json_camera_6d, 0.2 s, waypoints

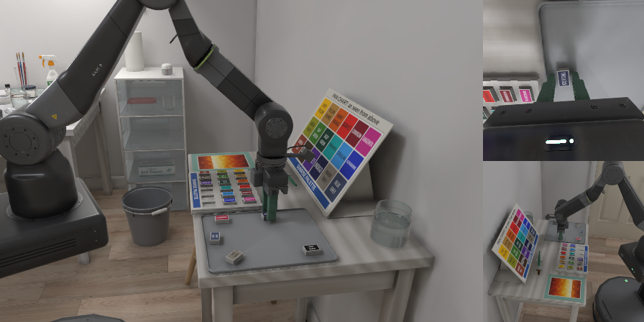R 66 122 925, -2 92 39, 24 38 -89, 28. Base. Camera 1292, 2 -92 -39
{"arm": {"position": [0.066, 0.122, 0.925], "rotation": [0.971, -0.078, 0.226, 0.239, 0.383, -0.893], "gripper": 0.028}, "base": [0.000, 0.000, 0.000]}

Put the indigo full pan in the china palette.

{"arm": {"position": [0.066, 0.122, 0.925], "rotation": [0.971, -0.079, 0.226, 0.239, 0.382, -0.893], "gripper": 0.015}, "base": [0.000, 0.000, 0.000]}
